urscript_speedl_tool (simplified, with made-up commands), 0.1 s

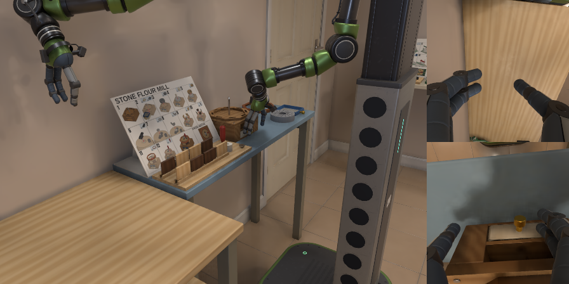R 167 529 1446, -14 98 11, -60 0 -80, 112, tips 0 -65 145, 12 64 147, -12 64 147. L -403 233 909, 0 100 0, 79 0 -61, 46, tips 0 32 146, 12 -31 146, -12 -31 146. Base. Camera 1387, -1 38 92, 100 3 0

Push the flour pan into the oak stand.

right: speedl(in_tool([0.027, -0.137, -0.126, 0.01, 0.04, 0.03]), a=5)
right: rq_move(29)
right: set_thumb([0.000, 0.000, 0.000])
right: set_index([0.000, 0.000, 0.000])
right: set_middle([0.000, 0.000, 0.000])
left: speedl(in_tool([0.000, 0.000, 0.000, 0.00, 0.00, 0.00]), a=5)
left: rq_move(162)
left: set_thumb([0.000, 0.000, 0.000])
left: set_index([0.000, 0.000, 0.000])
left: set_middle([0.000, 0.000, 0.000])
set_base([0.000, 0.000, 0.00])
